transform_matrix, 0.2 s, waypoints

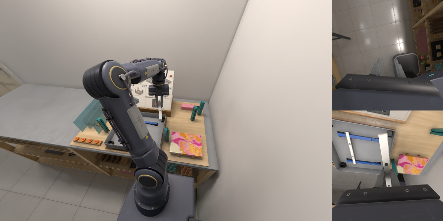R 107 -548 264, -5 25 -97, -97 -25 -1, 15. L 365 330 261, 25 -7 -97, -26 -96 0, 32. Base. Head -80 47. Camera -15 -79 731, 12 -67 -73, -98 -17 0
right matrix: 0.250 -0.967 -0.053 0.107 -0.935 -0.255 0.247 -0.548 -0.253 -0.012 -0.967 0.264; gripper: 0.015
left matrix: 0.932 -0.262 0.251 0.365 -0.254 -0.965 -0.067 0.330 0.260 -0.001 -0.966 0.261; gripper: 0.032
base: 0.000 0.000 0.000
head: -1.397 0.820

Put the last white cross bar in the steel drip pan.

right matrix: 0.147 -0.989 -0.031 0.145 -0.957 -0.150 0.247 -0.525 -0.249 -0.007 -0.968 0.231; gripper: 0.000
left matrix: 0.932 -0.263 0.252 0.365 -0.254 -0.965 -0.067 0.330 0.260 -0.001 -0.965 0.261
head: -1.396 0.820
